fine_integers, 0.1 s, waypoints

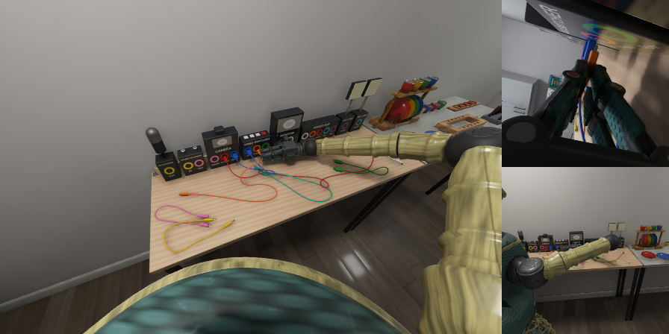R 717 -10 900, -27 96 -2, 1 -2 -100, 8. Base. Head 5 46. Camera 131 6 1416, 70 6 -72, 8 -100 0
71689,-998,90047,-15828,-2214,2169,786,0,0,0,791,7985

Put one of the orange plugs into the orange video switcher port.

72364,-742,90076,-15827,-2216,2169,3,-2,1,-2,821,7911
